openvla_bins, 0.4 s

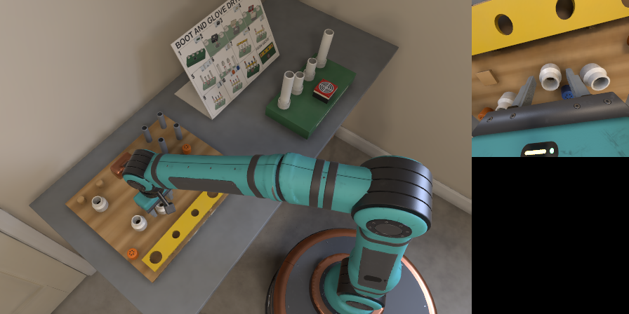R -224 143 1014, 0 50 87, -60 69 -40, 60. Base. Camera 989, 0 -50 -87

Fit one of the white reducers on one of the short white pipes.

128 131 133 128 128 128 139 128 128 128
